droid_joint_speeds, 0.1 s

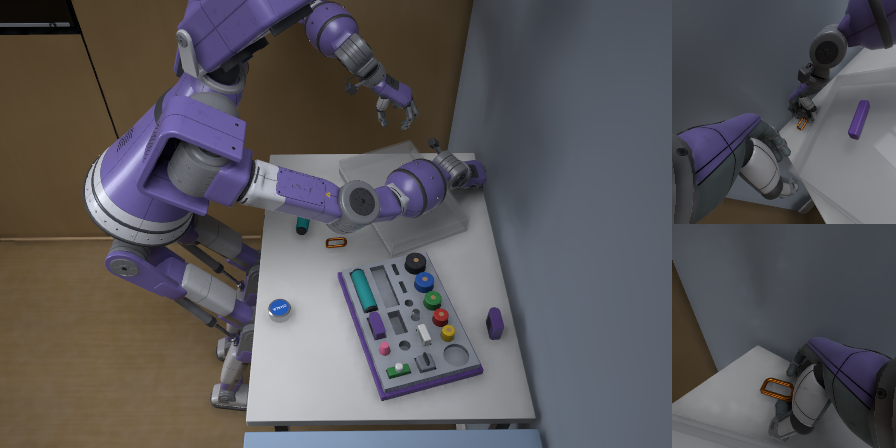R joints 89 0 -69 45 64 -36 28, 641 137 5, -15 46 -87, 95 30 0, 25, tips 16 19 107, 17 75 108, 6 44 75, -10 40 66. L joints 100 69 -80 132 45 -70 58, 472 218 132, 3 8 -100, -99 16 -1, 33, tips 15 -23 125, 23 -71 125, 6 -71 125, -10 -41 66. Torso joints 380. Base. Camera 309 -1013 1141, 1 66 -75, 100 -1 0

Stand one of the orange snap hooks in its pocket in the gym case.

[-0.03, -0.04, 0.02, -0.10, 0.04, 0.05, -0.10, 0.74, 0.000, 0.000, 0.000, 0.000, 0.000, 0.000, 0.000, 0.000, 0.000, 0.000, 0.000, 0.000, 0.00, 0.00, 0.00, 0.00, 0.00, 0.00, 0.00, 0.65, 0.000, 0.000, 0.000, 0.000, 0.000, 0.000, 0.000, 0.000, 0.000, 0.000, 0.000, 0.000, 0.000, 0.000, 0.000, 0.00]
